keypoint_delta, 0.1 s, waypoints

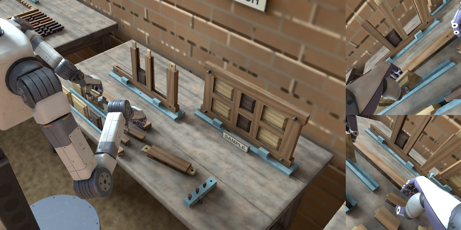R -175 1043 1109, -10 99 7, 52 -1 85, 37, tips 15 21 124, 21 73 125, 4 73 125, -13 74 122, -27 76 109. L -357 1017 1277, 0 100 0, -75 0 -66, 12, tips 16 -33 124, 21 -61 124, 5 -59 125, -13 -56 121, -28 -58 110. Base. Camera 1098, 0 66 75, 100 -1 0

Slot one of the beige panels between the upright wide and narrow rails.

R500500500502500504497500496t500500500i500500500m500501500r500500500l500500500 L537445503509500507491500491t501483494i500508497m500506497r500503499l500500500
